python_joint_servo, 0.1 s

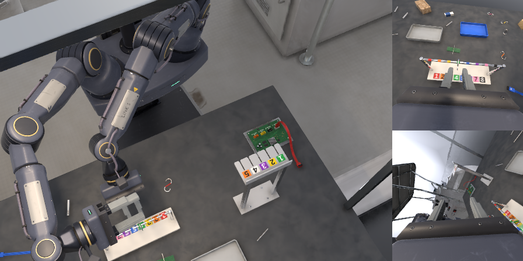R joints 39 58 47 40 22 100 -29, 595 -272 258, 1 99 -16, 44 -15 -88, 60. L joints -54 75 -2 53 -60 49 80, 562 -285 99, 71 -7 -70, -10 -99 0, 22. Torso joints 493. Base. Camera 925 -269 1280, -38 20 -90, 52 85 -3
right.servo_j([0.675, 1.006, 0.823, 0.694, 0.389, 1.740, -0.514])
right.gripper.move(0.060)
left.servo_j([-0.950, 1.306, -0.035, 0.922, -1.041, 0.861, 1.391])
left.gripper.move(0.022)
torso.move(0.493)
base.move(0.000, 0.000, 0.000)

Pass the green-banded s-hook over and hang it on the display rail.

right.servo_j([0.674, 1.006, 0.823, 0.693, 0.389, 1.740, -0.514])
left.servo_j([-0.982, 1.222, -0.022, 0.967, -1.017, 0.912, 1.369])
left.gripper.move(0.060)
